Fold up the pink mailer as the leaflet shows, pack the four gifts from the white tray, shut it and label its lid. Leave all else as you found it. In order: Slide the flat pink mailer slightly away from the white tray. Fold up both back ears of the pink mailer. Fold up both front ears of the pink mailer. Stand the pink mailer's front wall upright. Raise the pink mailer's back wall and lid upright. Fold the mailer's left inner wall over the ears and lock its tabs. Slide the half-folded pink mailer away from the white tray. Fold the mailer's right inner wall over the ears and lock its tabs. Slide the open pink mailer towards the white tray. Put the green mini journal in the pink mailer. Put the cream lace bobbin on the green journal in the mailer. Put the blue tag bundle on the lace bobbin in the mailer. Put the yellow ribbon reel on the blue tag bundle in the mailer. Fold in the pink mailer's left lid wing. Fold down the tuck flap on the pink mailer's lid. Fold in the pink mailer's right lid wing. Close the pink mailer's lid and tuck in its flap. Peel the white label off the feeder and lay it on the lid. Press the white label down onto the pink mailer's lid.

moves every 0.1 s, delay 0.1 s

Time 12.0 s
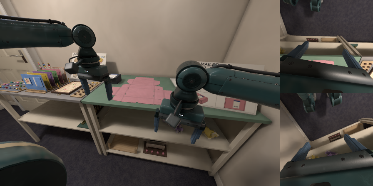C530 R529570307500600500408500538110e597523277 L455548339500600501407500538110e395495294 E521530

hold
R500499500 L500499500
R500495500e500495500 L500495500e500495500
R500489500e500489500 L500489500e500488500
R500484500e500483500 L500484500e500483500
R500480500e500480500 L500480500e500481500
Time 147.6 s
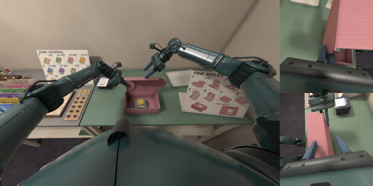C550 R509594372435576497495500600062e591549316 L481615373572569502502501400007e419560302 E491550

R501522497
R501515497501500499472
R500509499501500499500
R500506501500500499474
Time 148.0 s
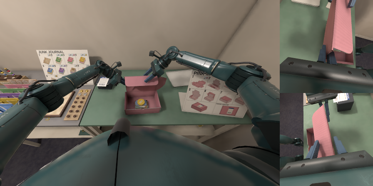C550 R509602371435576496495500600043e591553315 L481615373572569502503500400006e419560302 E491550

R500505503 L500499500500500500500
R500505504
R500505503
hold
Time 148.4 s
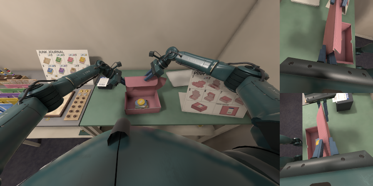C550 R509603372435576497495500600019e590553316 L481615373572569502503500400006e419560302 E491550

hold
hold
R501501500500499500515
R502495500500498499522
R504480501
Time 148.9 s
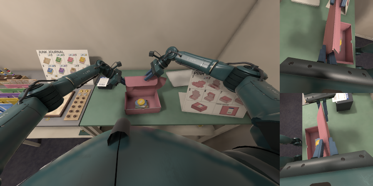C550 R509603373435576496494500600020e590553316 L481614373572569502503500400006e419560302 E491550

R509469502501499497491
R521476509501499494500
R534492517501500490500
R542504523501500488500
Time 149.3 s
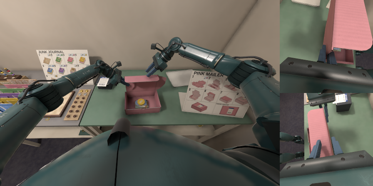C550 R516593376441581496493500600025e591546317 L481614373572569503503500400006e418560302 E491550

R545508525501500487500
R546509525501500486500
R543512523501500487495
R533521515501500490500
